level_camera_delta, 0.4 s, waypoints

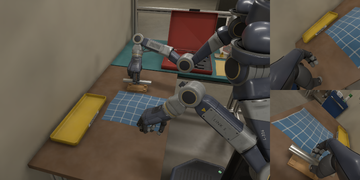R 15 598 955, 0 100 0, -21 0 -98, 19, tips 15 29 124, 25 62 126, 6 63 125, -9 41 58, -21 40 53. L 67 536 503, 0 100 0, 96 0 -29, 35, tips 15 -22 124, 24 -72 125, 7 -72 125, -10 -40 66, -21 -39 60. Base. Camera 1508, 0 57 82, 100 0 0

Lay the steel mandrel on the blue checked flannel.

R500493499500500500485t503528489i497484494m500487494r499501499l500501498 L500500500500500500499t500500500i500500501m500500500r500500500l500500501 B500500500
